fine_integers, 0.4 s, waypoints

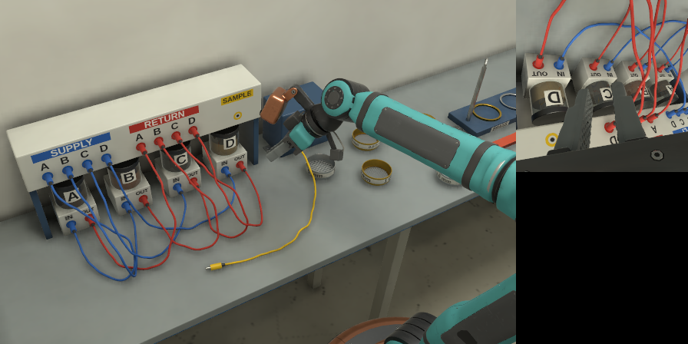R 455 226 213, 36 56 -75, -72 68 16, 21. Camera -466 633 1056, 69 -27 -67, -36 -93 1
45503,22567,21280,-9251,23164,5480,2097

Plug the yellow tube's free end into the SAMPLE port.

36798,33711,13220,-15775,21372,5256,2097
